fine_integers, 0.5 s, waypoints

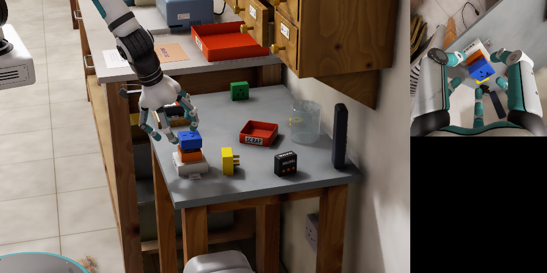R 450 -364 123, 35 1 -94, 92 -17 34, 80, tips 0 -50 147, 45 -14 147, 28 38 147, -28 38 147, -45 -14 147. Base. Camera -78 -1810 872, 35 82 -45, 92 -40 -3
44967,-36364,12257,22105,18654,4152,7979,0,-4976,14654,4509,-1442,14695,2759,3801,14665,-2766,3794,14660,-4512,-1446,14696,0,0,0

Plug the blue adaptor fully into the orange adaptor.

45875,-36727,13257,22736,19277,3356,3853,0,-2831,14658,2382,-803,14706,1447,1946,14675,-1453,1989,14669,-2385,-807,14707,7,-2,0
